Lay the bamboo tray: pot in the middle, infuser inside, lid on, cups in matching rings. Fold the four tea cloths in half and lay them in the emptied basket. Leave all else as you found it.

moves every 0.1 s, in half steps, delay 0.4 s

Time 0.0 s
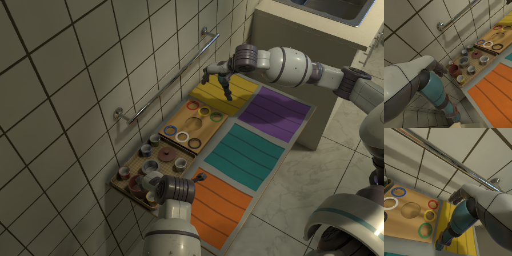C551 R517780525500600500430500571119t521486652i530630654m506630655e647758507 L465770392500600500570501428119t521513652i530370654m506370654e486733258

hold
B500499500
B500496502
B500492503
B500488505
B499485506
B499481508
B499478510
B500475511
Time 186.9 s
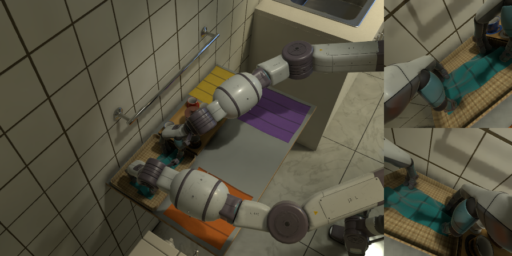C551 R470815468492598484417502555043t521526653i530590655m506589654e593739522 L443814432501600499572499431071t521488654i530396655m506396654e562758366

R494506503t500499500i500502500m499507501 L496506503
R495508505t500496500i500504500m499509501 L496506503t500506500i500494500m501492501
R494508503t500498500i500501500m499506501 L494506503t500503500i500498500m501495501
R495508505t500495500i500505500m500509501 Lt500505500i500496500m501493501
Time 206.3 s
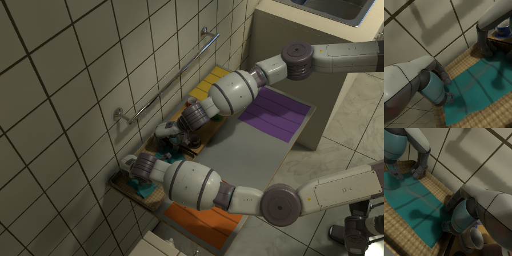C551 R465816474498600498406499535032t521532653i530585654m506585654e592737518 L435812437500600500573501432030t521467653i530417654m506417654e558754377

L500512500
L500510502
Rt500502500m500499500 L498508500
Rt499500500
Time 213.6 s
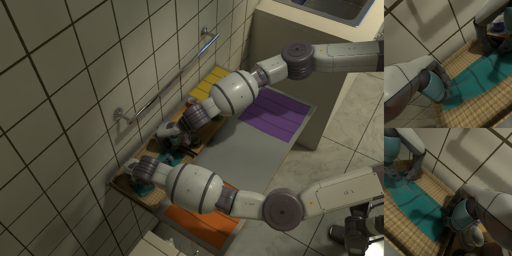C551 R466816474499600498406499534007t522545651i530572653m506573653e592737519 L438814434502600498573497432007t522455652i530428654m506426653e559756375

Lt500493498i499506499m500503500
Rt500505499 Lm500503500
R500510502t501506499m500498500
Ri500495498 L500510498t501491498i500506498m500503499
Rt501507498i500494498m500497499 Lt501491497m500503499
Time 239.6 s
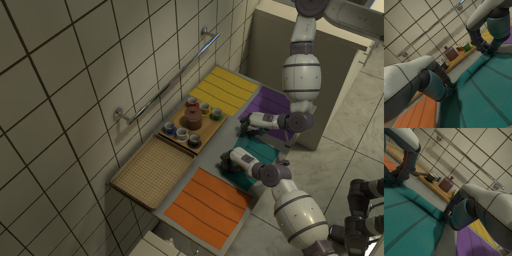C551 R550816495465590524415458533000t522549651i530569653m506569653e604699555 L528815452464590524564542436000t522451652i530432654m506432653e609780315

R486496512487500482500e535508547 L484496513487500482500
R488498512487500482500e533506544 L485498510487500482500
R487498510487500482500e530508536 L487496508487500482500e458482529
R491500507487500482500e530516536 L489498508487500482500e460484530
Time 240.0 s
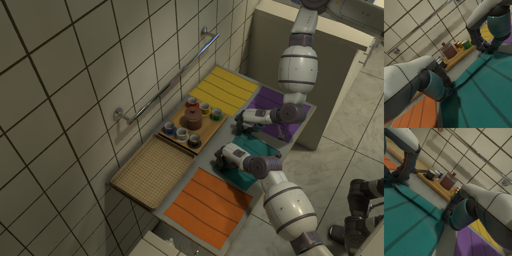C551 R546816498474595517411469535000t522549651i530569653m506569653e608695560 L523815455474595517567531433000t522451652i530432654m506432653e600778321

R491496507487500484500e524508529 L489496508489500481500
R493500505488498486500 L493500505489500483500
R493500505490498487500 L494498503490500487500
R496500503492500489500i500494498 L494498503492500489500
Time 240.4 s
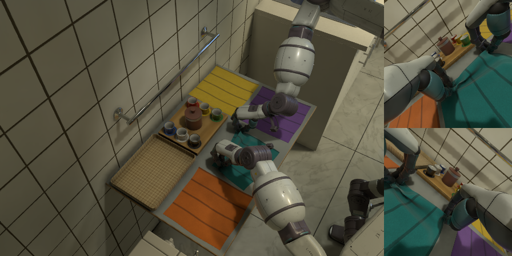C551 R544816500488599509408485537000t522549651i530569653m506569653e614697568 L521815457487599508571515431000t522451652i530432654m506432653e591775327

R498498500495500493500 L496500501495500493500
R498500500495500497500t500507498 L498500500495500497500
L500500500498500498500
hold
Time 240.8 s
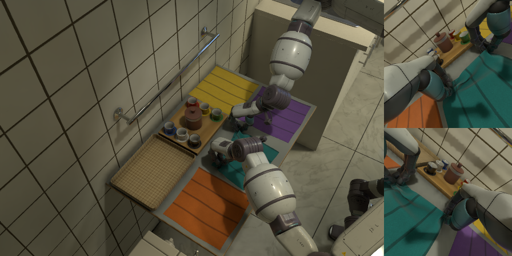C551 R543816500499600501407498537000t522549651i530569653m506569653e618697572 L520814458498600501572502430000t522451652i530432654m506432653e585773333

Rm500498500
hold
Ri499493498
Rt500508498m500498499 L500502500
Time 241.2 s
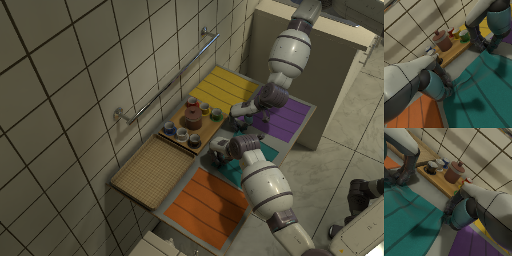C551 R543816500501600499407501537000t522549651i530569653m506569653e619697573 L520814458501600499572498430000t522451652i530432654m506432653e583772335

L500504500
Rm500497499 L500506500
Rt501509497i500492497 L500506500
hold
L500504500
L496506501t500493498i499505498m500501500
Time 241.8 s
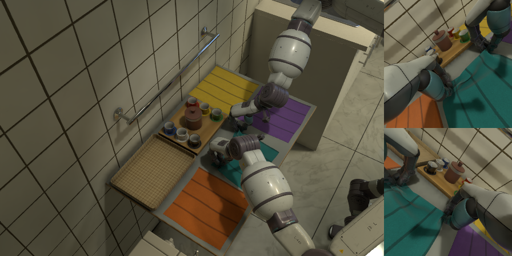C551 R543816500501600499407501537000t522549652i529569654m506569653e619697573 L520815458501600499572498430000t522451652i530432654m506432653e583772335

L494504501t500501500i499500500m500498501
R500500500 L492504503t499506501i500495501m499495501
L492504503i500496501
L494504503t499508501i501492500m500494500
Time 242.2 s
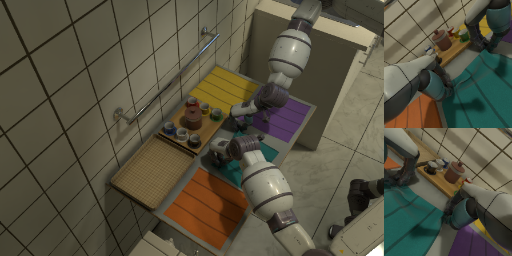C551 R543816500501600499407501537000t522549652i530569654m506568653e619697573 L520815458501600499572498430000t522451652i530432654m506432653e583773335

L494504503t500505501i500495501m500496501
L494504503t500507501i500491501m500493501
L494504503
L492504503t500508500i500490501m500491501
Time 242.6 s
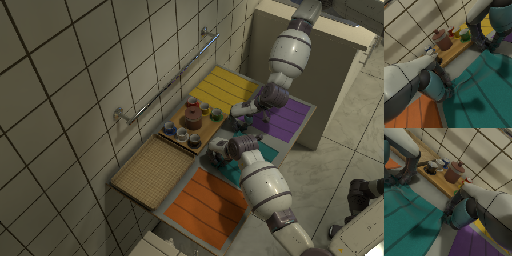C551 R543816500501600499407501537000t522549652i530569654m506568653e619697573 L519816458501600499572498430006t521456653i530430654m506429654e583773336

L492504503t500505500i500493501m500495501
L494506503t500507500i500491501m500492501
L494506503t500502500i500492501
L492504503t500503500i500487501m500489501
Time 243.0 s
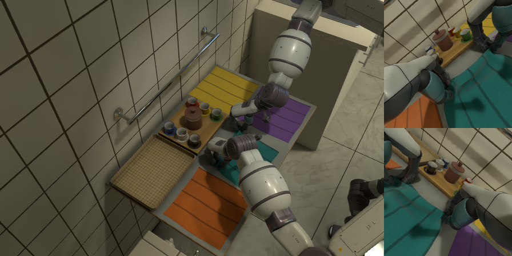C551 R543816500501600499407501537000t522549652i530569654m506568653e619697573 L518816459501600499572499430018t522462654i530424654m506423654e582773337

L492506503t500500499i500489501m500492501
L492506503t500503499i500488500m500490500
L492506503t500504500i500487500m500490500
hold
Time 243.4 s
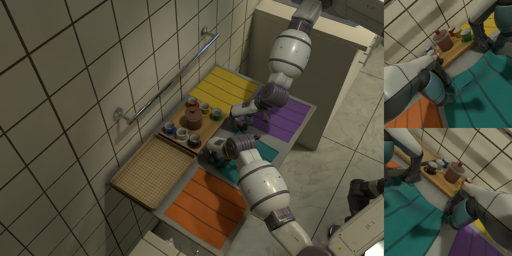C551 R543816500501600499407501537000t522549652i530569654m506568653e619697573 L517816459501600499572499430029t521468654i530419654m506418654e582773338

L496504501m500494501
Lt500496500i500498501m500498501
Lt501491498i500505500m500502500
Lt501486497i500509499m500505500
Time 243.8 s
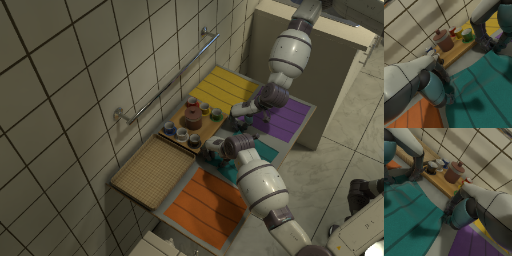C551 R543816500501600499407501537000t522549652i530569654m506568653e619697573 L515816460501600499572499430042t521471653i530409654m506409653e582773338

Lt501487497i500510499
hold
Lt500497500m500504500
Lt499500501
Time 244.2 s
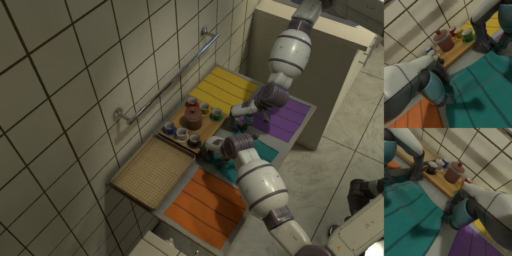C551 R543816500501600499407501537000t522549652i530569654m506568653e619697573 L515816460501600499572499430038t522467652i530408654m506408654e581773338

Lm500504500
Lt500499500i500502500m500504500
Lt500499500i500501500
Lt500501501i500500501
L502506498502500500500t500503501i500498501
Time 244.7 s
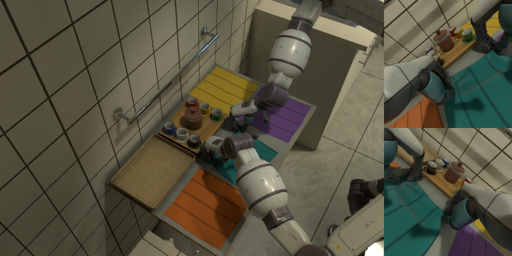C551 R543816500501600499407501537000t522549652i530569654m506568653e619697573 L515816460501600499572499430023t523457651i530417653m506411654e581773339

L502508498502500502500t499504501
hold
L504506497t500503500i500498500
L503506495t500507501i500496500m500500501
L505506495t500509501i500497500m500501500
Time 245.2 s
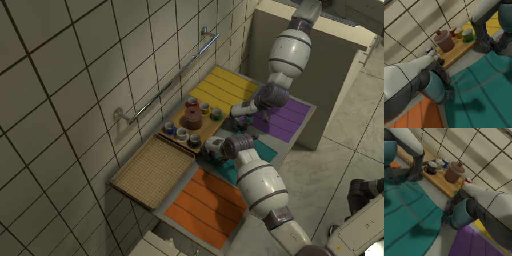C551 R543816500501600499407501537000t522549652i530569654m506568653e619697573 L515816460500600500572500430024t522459652i530417654m506412654e582774338

L505506495t500512501i500494500m500498500
L505506493i500498501m500501500
L505504493t500512500i500496500m500498500
L505504493i500499500m499500500
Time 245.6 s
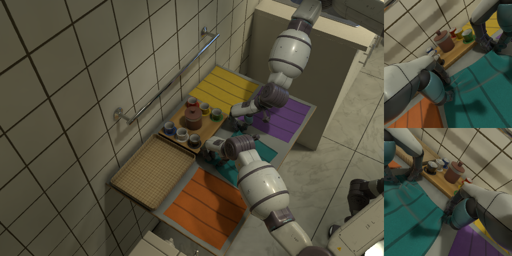C551 R543816500501600499407501537000t522549652i530569654m506568653e619697573 L515816460499600501571501430030t522463652i530414654m506412654e582774338

L505506495t499511500i500495500m500496500
L505504495t499506500i500497500m500499500
L505504493t500508500i500495500m500496500
L505504495
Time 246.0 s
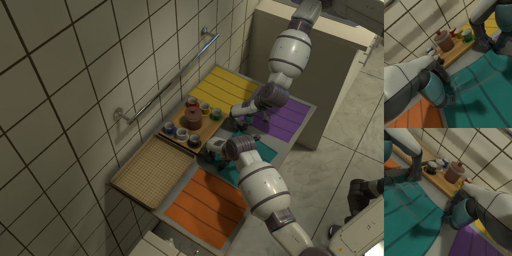C551 R543816500501600499407501537000t522549652i530569654m506568653e619697573 L516816459499600501572501430045t522475653i530410654m506408654e583774337

L505504495t500506500i500494500m500494500
L503504495t500508500i500492500m500491500
Lm500491500
Lt500506500m500492500
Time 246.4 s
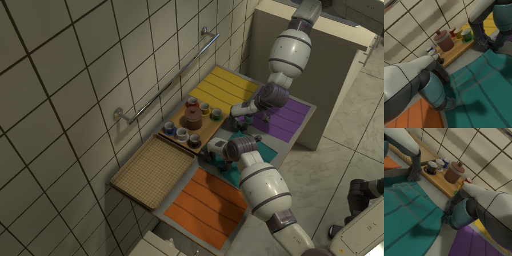C551 R543816500501600499407501537000t522549652i530569654m506568653e619697573 L517816458499600501572501430058t521483653i530406654m506404654e583773336

Li500497500m500493501
Lt500501500
Lt501500500
Lt501499501
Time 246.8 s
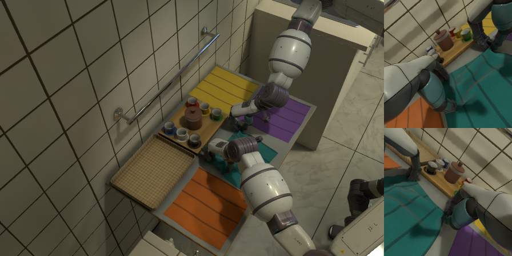C551 R543816500501600499407501537000t522549652i530569654m506568653e619697573 L518816458499600500572501430072t521490653i530398654m506397654e584773335

Li500501500
R500498500t500506498i500494498m500499499 Lt500494500i500503500m500500501
R500496500t500501500i500498500m500501501 L498502500t500489500i500506500m500503500
R500492500t499493501i500506500m500507501 L500498500t501484499i500508500m500504500
R500488500t499495501i500503500m500504501 L500494500t501485499i500509500m500506500
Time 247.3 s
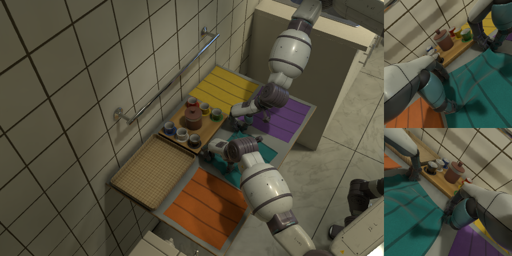C551 R543816500501600499407501537000t522549652i530569654m506568653e619697573 L518816458499600500572501430075t522492653i530396654m506395654e584773335

R500482498t499492501i500507500m500506500 L500490500t500490499m500507500
R501478496t500497501i500502501m500502500 L502486498t499506500i500496500m500502500
R505480491t500495500i500505500m500504500 L505486495t499510501i500493500m500498500
R508486487502502500500t500499500i500501500m500501500 L507490491t499506501i500497500m500501501
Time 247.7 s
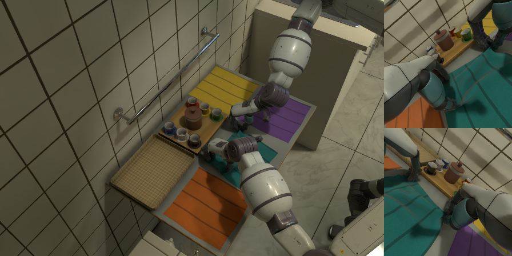C551 R543815500501600499407501537001t522548652i530569654m506570654e619696573 L518816458500600500572500430063t522482653i530402654m506397654e584773335

R511492482502504500500t500496500i500504500m500504500 L508494489500502500500t500503500i500498500m500499500
R513498478500504500500t500498500i500501500m500501500 L508498489500504500500i500501500m500501500
R513502478500504500500t500495500i500504500m500504500 L510500488500504500500
R515504478500504500500t500499500i500501500m500501500e485498484 L510500488500504500500t500499500m500501500
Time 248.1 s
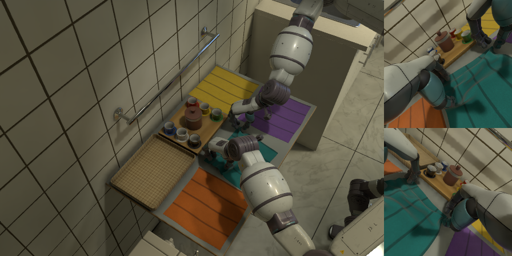C551 R543811499501600499407501537014t521541653i530575655m506575654e620693573 L518813457500600500572500430057t521480653i530403655m506401654e583772334

R515504478502504500500t501496500i500504500m500504500 L510500488500504498500t500497500i500501500
R513504478502504500500t501499500i500501500m500501500 L510500488500504498500t500499500
R513504480t500495500i500504500m500505500 L510500488502504500500t500499500
R515504480500504500500t500499500i500501500m500501500 L510500488502504500500t500495500i500504500m500502500
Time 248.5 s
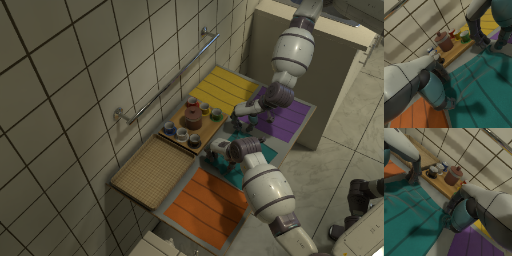C551 R546810495501600499408501540020t521538653i530578654m505578654e618693571 L520812455499600500570501429060t521483653i530402655m506401654e585771331

R515504480t500496500i500504500m500504500 L510502488500504500500t500498500i500502500
R513506480500504500500t500499500i500501500m500501500 L508504489500504500500t500498500i500502500m500501500
R510508482502504500500t500496500i500504500m500504500 L507506491t500501500
R508512487t500499500i500501500m500501500 L505508493
